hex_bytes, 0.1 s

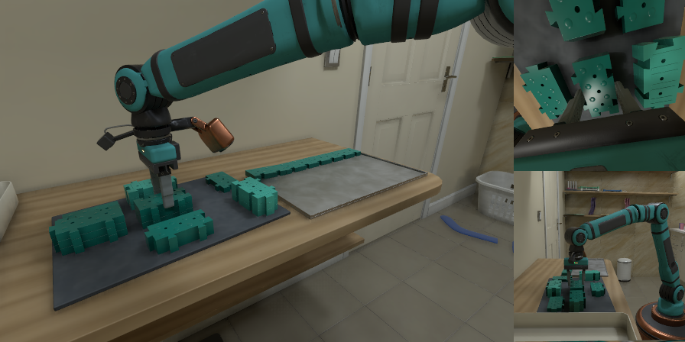R -208 260 535, 0 100 0, -58 0 82, 55. Camera 316, -1 36 93, 100 2 0

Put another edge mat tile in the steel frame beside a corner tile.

7FF7FF7DA80080080093A
